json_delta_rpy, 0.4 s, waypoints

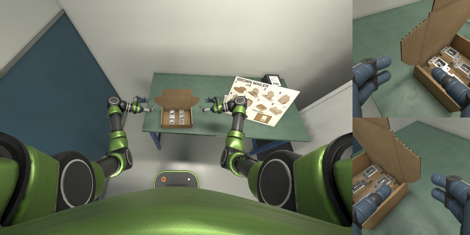R 605 -195 187, 60 60 -53, 71 -70 0, 55, tips 0 -36 145, 12 36 146, -12 35 147. L 605 187 186, 60 -60 -53, -71 -70 0, 55, tips 0 37 145, 12 -35 146, -12 -36 146. Base. Head 0 62. Camera 99 0 937, 47 0 -88, 0 -100 0

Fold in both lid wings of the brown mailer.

{"right": {"position": {"x": 19.7, "y": 18.0, "z": -15.3}, "rotation": {"roll": -1.0, "pitch": 1.1, "yaw": 1.3}, "grip": 0.42, "thumb": {"thumb_x": 0.0, "thumb_y": 2.4, "thumb_z": 0.0}, "index": {"index_x": 0.0, "index_y": -1.8, "index_z": 0.0}, "middle": {"middle_x": 0.0, "middle_y": -2.5, "middle_z": 0.0}}, "left": {"position": {"x": 19.6, "y": -17.9, "z": -15.7}, "rotation": {"roll": 0.8, "pitch": 1.1, "yaw": -1.3}, "grip": 0.39, "thumb": {"thumb_x": 0.0, "thumb_y": -3.0, "thumb_z": -0.5}, "index": {"index_x": 0.0, "index_y": 2.5, "index_z": 0.0}, "middle": {"middle_x": 0.0, "middle_y": 2.5, "middle_z": 0.0}}, "base": {"forward": -0.1, "left": 0.0, "turn_left": 0.0}}
